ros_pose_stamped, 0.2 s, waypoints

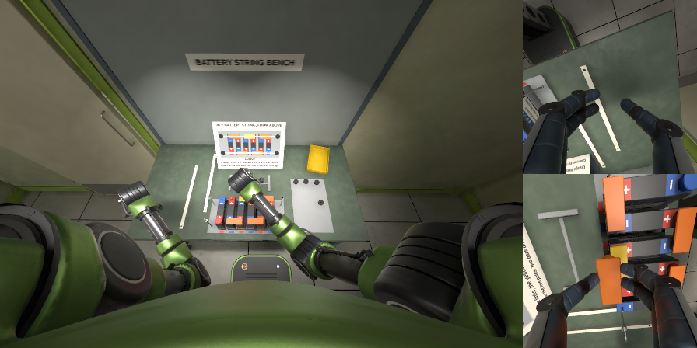R 465 72 1039, -2 0 -100, -100 3 2, 27, tips 0 -22 145, 12 22 146, -12 21 147. L 371 504 1051, 0 0 -100, 42 91 0, 29, tips 0 24 146, 12 -22 147, -12 -22 147. Base. Head 0 60. Camera 100 2 1834, 50 0 -87, 0 -100 0
right_pose: {position: {x: 0.4649, y: 0.0718, z: 1.0392}, orientation: {x: 0.697, y: -0.717, z: -0.006, w: 0.009}}
right_gripper: {position: 0.0266}
right_thumb: {thumb_x: 0.0000, thumb_y: -0.0223, thumb_z: 0.1447}
right_index: {index_x: 0.0115, index_y: 0.0215, index_z: 0.1462}
right_middle: {middle_x: -0.0115, middle_y: 0.0211, middle_z: 0.1466}
left_pose: {position: {x: 0.3709, y: 0.5038, z: 1.0509}, orientation: {x: 0.217, y: 0.976, z: 0.000, w: 0.001}}
left_gripper: {position: 0.0287}
left_thumb: {thumb_x: 0.0000, thumb_y: 0.0235, thumb_z: 0.1457}
left_index: {index_x: 0.0115, index_y: -0.0223, index_z: 0.1467}
left_middle: {middle_x: -0.0115, middle_y: -0.0223, middle_z: 0.1466}
base: {forward: 0.0000, left: 0.0000, turn_left: 0.000}
head: {pan: -0.001, tilt: 1.048}

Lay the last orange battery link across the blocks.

right_pose: {position: {x: 0.4514, y: 0.1436, z: 1.0388}, orientation: {x: 0.705, y: -0.709, z: -0.009, w: 0.007}}
right_gripper: {position: 0.0118}
right_thumb: {thumb_x: 0.0000, thumb_y: -0.0067, thumb_z: 0.1394}
right_index: {index_x: 0.0115, index_y: 0.0096, index_z: 0.1425}
right_middle: {middle_x: -0.0115, middle_y: 0.0079, middle_z: 0.1424}
left_pose: {position: {x: 0.3708, y: 0.5042, z: 1.0508}, orientation: {x: 0.217, y: 0.976, z: 0.000, w: 0.001}}
left_gripper: {position: 0.0293}
left_thumb: {thumb_x: 0.0000, thumb_y: 0.0238, thumb_z: 0.1458}
left_index: {index_x: 0.0115, index_y: -0.0226, index_z: 0.1468}
left_middle: {middle_x: -0.0115, middle_y: -0.0227, middle_z: 0.1467}
base: {forward: 0.0001, left: 0.0002, turn_left: 0.000}
head: {pan: -0.002, tilt: 1.046}
